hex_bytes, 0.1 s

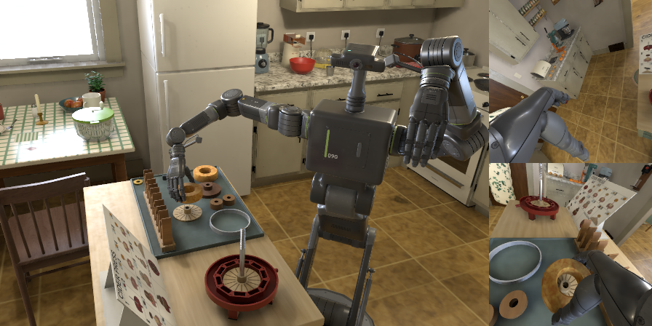R -201 892 1465, 35 93 -7, -23 1 -97, 96, tips 15 -14 122, 20 110 122, 4 108 125, -13 104 121, -28 104 102. L 388 408 872, 0 100 0, 40 0 92, 96, tips 15 12 123, 21 -106 124, 4 -106 125, -13 -107 122, -28 -104 102. Base. Camera 999, 1 46 89, 100 -3 0

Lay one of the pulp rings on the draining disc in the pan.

8C98DC7C68097FE7CE07D7F07FD80180080080080080080080080080080080D7FC800800800800800800000800800800800800800800800800800800800800800800800800800
